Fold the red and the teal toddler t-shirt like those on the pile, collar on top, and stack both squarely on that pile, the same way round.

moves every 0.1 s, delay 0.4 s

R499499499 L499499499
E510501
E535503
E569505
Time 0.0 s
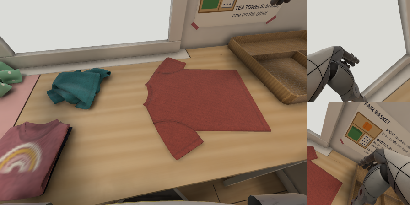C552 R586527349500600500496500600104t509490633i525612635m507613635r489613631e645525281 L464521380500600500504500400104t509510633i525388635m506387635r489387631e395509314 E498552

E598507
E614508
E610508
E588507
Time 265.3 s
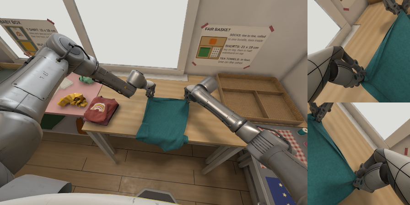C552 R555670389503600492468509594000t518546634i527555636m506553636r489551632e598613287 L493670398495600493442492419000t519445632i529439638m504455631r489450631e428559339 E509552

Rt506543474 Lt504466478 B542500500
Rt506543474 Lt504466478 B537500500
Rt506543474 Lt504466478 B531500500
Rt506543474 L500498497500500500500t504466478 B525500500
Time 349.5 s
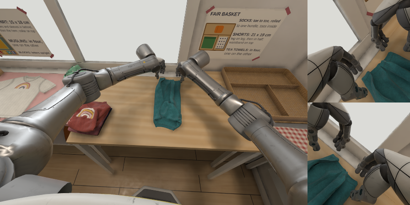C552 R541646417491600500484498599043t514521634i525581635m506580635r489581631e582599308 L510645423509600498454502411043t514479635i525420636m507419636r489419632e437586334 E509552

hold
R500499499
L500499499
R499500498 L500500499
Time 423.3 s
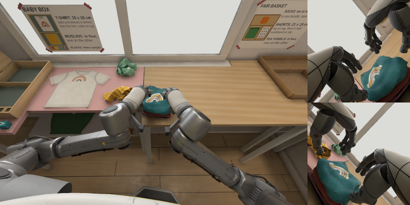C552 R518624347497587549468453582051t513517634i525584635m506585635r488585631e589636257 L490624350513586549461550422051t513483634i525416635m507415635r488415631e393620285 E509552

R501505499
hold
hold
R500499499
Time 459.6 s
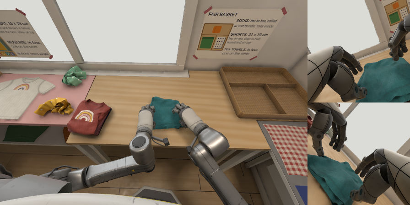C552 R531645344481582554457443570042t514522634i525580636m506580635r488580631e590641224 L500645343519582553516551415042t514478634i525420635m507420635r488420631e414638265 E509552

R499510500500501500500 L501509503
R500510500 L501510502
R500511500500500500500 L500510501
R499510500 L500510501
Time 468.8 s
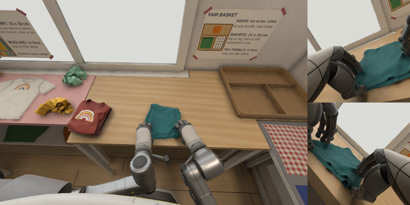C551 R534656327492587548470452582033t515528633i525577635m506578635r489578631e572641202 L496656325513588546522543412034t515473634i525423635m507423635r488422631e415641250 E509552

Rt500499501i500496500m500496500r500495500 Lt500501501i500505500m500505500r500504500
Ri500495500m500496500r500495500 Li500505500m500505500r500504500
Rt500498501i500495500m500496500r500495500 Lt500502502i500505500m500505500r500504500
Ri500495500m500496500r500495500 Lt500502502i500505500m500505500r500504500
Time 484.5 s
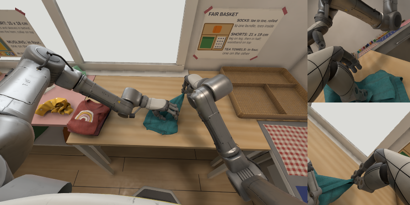C552 R541626368492597521477478595000t519552632i528557636m505543629r488550631e582633270 L521651345555583489418556510053t513483634i525413635m506413636r488413631e412565336 E509552

Rt504533479 L498500499t500498500i500504500m500505500r500505500
Rt504533479 L498499499i500504500m500505500r500505500
Rt504533479 L498499499t500498500i500504500m500505500r500505500
Rt504533479 L498500499t500498501i500504500m500505500r500505500
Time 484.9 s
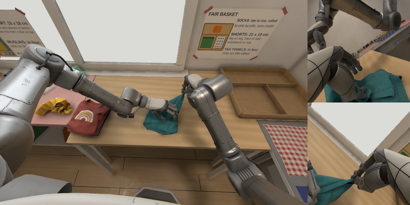C552 R541626368492597521477478595000t519552632i528557636m505543629r488550631e582633270 L520651345555583489417556510042t514477634i525419635m506419635r488418631e412564336 E509552

Rt504533479 L498500499i500504500m500505500r500505500e506497503
Rt504533479 L498499499t500498500i500504500m500505500r500505500e505495503
Rt504533479 L498499499t501497500i500504500m500505500r500505500e502499501
Rt504533479 L498500499t501497500i500504500m500505500r500505500
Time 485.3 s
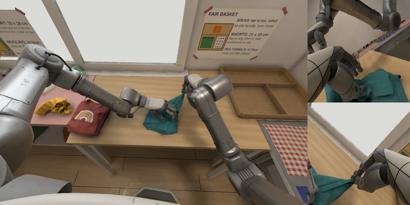C552 R541626368492597521477478595000t519552632i528557636m505543629r488550631e582633270 L519651345555583489418556510033t515473633i525424635m506425635r488425631e411564336 E509552

Rt504533479 L498500499i500504500m500505500r500505500
Rt504533479 L498499499t500498500i500504500m500505500r500505500
Rt504533479 L498499500t500498500i500504500m500505500r500505500
Rt504533479 L498499500t500497500i500504500m500505500r500505500
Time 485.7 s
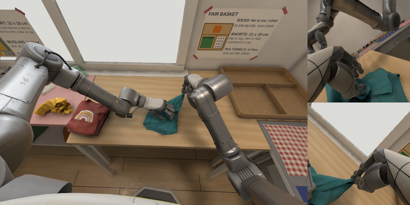C552 R541626368492597521477478595000t519552632i528557636m505543629r488550631e582633270 L518651345555583489418556510023t515469634i525429635m506431635r489431631e411563336 E509552

Rt504533479 L497500499i500504500m500505500r500506500
Rt504533479 L497500499t500497501i500504500m500505500r500506500
Rt504533479 Li500504500m500505500r500506500
Rt504533479 Lt500497501i500505500m500505500r500507499
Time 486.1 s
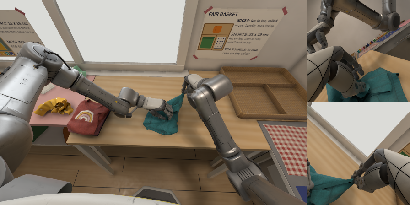C552 R541626368492597521477478595000t519552632i528557636m505543629r488550631e582633270 L517651345555583489418556510014t516466634i525434635m506438635r489436632e411563336 E509552

Rt504533479 Lt501495500i500505500m500505500r500507499
Rt504533479 Lt501495500i500505500m500505500
Rt504533479 Lt501494500i500505500
Rt504533479 Lt501494500i500505500
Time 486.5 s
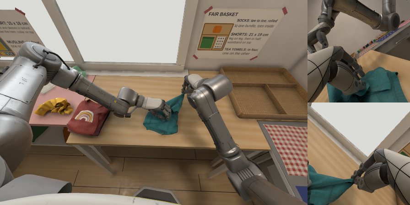C552 R541626368492597521477478595000t519552632i528557636m505543629r488550631e582633270 L516651345555583489418556510005t516462634i525439635m506444636r488443632e410562336 E509552

Rt504533479 Lt501493500i500505499
Rt504533479 L500498499t501490498i499503499m500504498
Rt504533479 L500495499t503475490i496512495m499509495
Rt504533479 L499493500499498501500t506459479i494520490m499514492
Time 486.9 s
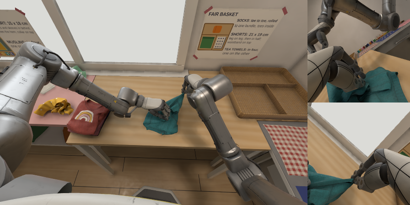C552 R541626368492597521477478595000t519552632i528557636m505543629r488550631e582633270 L516651345555583489418556510000t517459635i525445636m506447637r488447632e410562336 E509552

Rt504533479 L499491501499497501500t507453472i493525486m499516490
Rt504533479 L499488502499497500500t507455473
Rt504533479 L498487503499497500500t506459474m500506496
Rt504533479 L497487504498497501500t505462476m500502499
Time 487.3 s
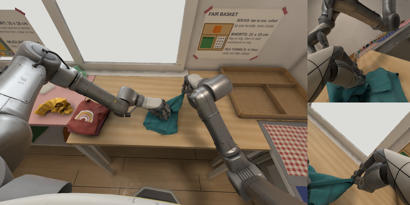C552 R541626368492597521477478595000t519552632i528557636m505543629r488550631e582633270 L516650345554583489417555510000t517455635i524447635m506447637r488448632e410562336 E509552

Rt504533479 L497487505498496501500t505462476
Rt504533479 L497486505498493500500t505462476
Rt504533479 L495486506497491500500t505462476
Rt504533479 L493486507497491500500t505462476
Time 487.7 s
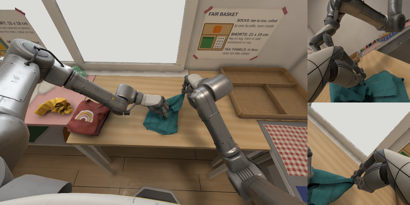C552 R541626368492597521477478595000t519552632i528557636m505543629r488550631e582633270 L515646347554583490417555505000t519448633i527444636m505460629r488449631e407560335 E509552

Rt504533479 L493486508498491500500t505462476
Rt504533479 L492486509497490500500t505462476
Rt504533479 L492486510497490500500t505462476
Rt504533479 L491487510498491500500t505462476
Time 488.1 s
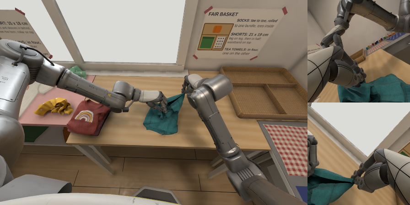C552 R541626368492597521477478595000t519552632i528557636m505543629r488550631e582633270 L513640350554583492416554493000t519448633i527444636m505459629r488449631e401558332 E509552

Rt504533479 L491487510498492500500t505462476
Rt504533479 L493489508498493500500t505462476
Rt504533479 L496492505499495500500t505462476
Rt504533479 L497496503t499507501i498501499m501486506r500496500
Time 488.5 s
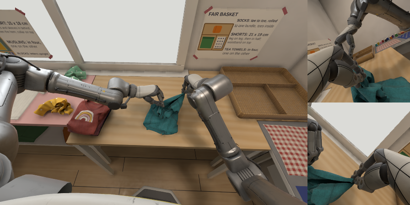C552 R541626368492597521477478595000t519552632i528557636m505543629r488550631e582633270 L509634355555583496418553479000t519448633i527444636m505459629r488449631e391563325 E509552

Rt504533479 L500498500500499500500i499501500
Rt504533479
Rt504533479 Lt501494497i499507498m500495502
Rt504533479 Lt501497498i498506498
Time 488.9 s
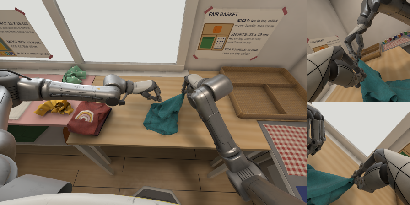C552 R541626368492597521477478595000t519552632i528557636m505543629r488550631e583633270 L506630359555583499420553471000t519448633i527443636m505459629r488449631e384571318 E509552

Rt504533479 Lt500501500i499503499m500494503
Rt504533479 Lt500501500
Rt504533479 Li499503499
Rt504533479 L502500497
Rt504533479
Rt504533479 L501499498
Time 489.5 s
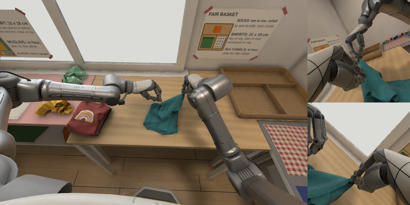C552 R541626368492597521477478595000t519552632i528557636m505543629r488550631e582633270 L506630359555583499420553470000t518451633i527442637m506452632r488445631e384572317 E509552

Rt504533479
R501499499499500500500t504533479 L502498498500501501500t500503500i500501500m500492504r500498500
Rt504533479 L504499495501502503500t497515501i502490501m500487503r500488502
R501499499498500501500t504533479 L507499492503504504500t495530501i501475501m500468504r500476501e506500505
